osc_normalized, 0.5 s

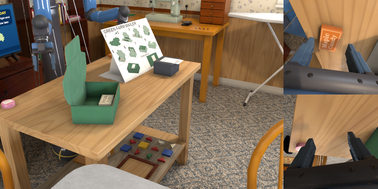R 392 -537 877, 29 -32 -90, 78 62 3, 71. L 394 108 835, -7 -25 -97, 94 -33 1, 70. Base. Camera 1443 -1456 1343, -44 79 -42, 87 49 -1

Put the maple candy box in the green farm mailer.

[-0.147, -0.794, -0.206, 0.051, 0.063, -0.593, -0.52, -0.022, 0.061, -0.017, -0.159, 0.066, -0.015, -0.48, 0.000, 0.000, 0.000]
